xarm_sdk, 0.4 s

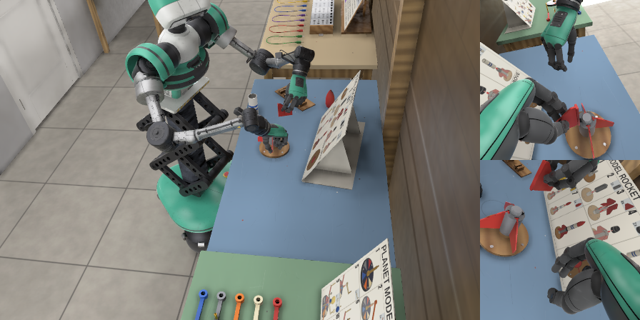R 572 -180 144, 1 0 -100, 39 92 0, 23, tips 15 28 124, 24 66 126, 6 66 126, -10 40 66, -22 39 59. L 526 10 189, -35 -23 -91, -55 84 0, 0, tips 15 -40 124, 24 -54 125, 6 -54 125, -10 -43 56, -22 -42 51. Base. Camera 1163 -1250 1193, -43 61 -67, 86 50 -10
right.set_servo_cartesian([572.0, -179.5, 143.6, 179.9, 0.4, 157.0])
right.set_gripper_position(208)
right.move_thumb(14.9, 27.6, 124.2)
right.move_index(24.1, 66.0, 125.9)
right.move_middle(6.4, 66.1, 125.6)
right.move_ring(-9.7, 39.8, 65.9)
right.move_little(-21.5, 39.2, 59.5)
left.set_servo_cartesian([526.5, 10.1, 188.9, 179.8, -24.9, -146.6])
left.set_gripper_position(0)
left.move_thumb(14.5, -40.4, 124.3)
left.move_index(23.5, -54.4, 125.3)
left.move_middle(5.6, -54.3, 124.6)
left.move_ring(-10.2, -42.8, 55.9)
left.move_little(-22.0, -42.0, 50.7)
base.move(0.0, 0.0, 0.0)

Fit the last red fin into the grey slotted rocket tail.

right.set_servo_cartesian([572.2, -179.5, 144.0, 179.8, 0.3, 157.0])
right.set_gripper_position(207)
right.move_thumb(15.0, 27.4, 124.3)
right.move_little(-20.9, 39.5, 58.7)
left.set_servo_cartesian([532.5, -20.2, 163.7, 179.8, -24.8, -160.4])
left.move_thumb(15.4, -49.2, 121.3)
left.move_index(22.6, -50.0, 123.2)
left.move_middle(5.4, -50.1, 122.5)
left.move_ring(-10.6, -42.3, 55.7)
left.move_little(-21.6, -42.0, 50.6)
base.move(0.0, -0.1, 0.0)
